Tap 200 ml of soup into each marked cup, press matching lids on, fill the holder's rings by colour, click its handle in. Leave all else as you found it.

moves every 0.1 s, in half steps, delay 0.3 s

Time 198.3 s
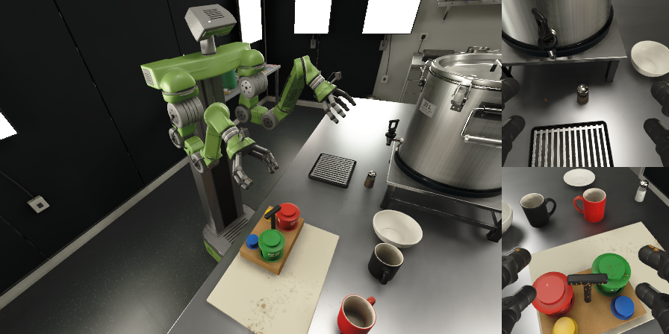C537 R498614388553557437424499436090t518447647i518553646m482553646r482446646e436643458 L588602469563561452440499420110t518563647i518437647m482437647r482563647e518630523

hold
hold
hold
hold
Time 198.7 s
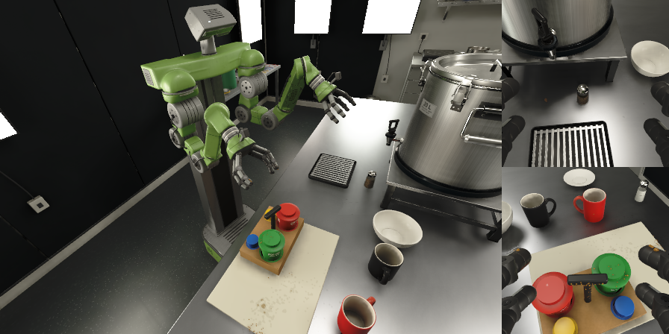C537 R498614388553557437424499436090t518447647i518553646m482553646r482446646e436643458 L588602469563561452440499420110t518563647i518437647m482437647r482563647e518630523

done
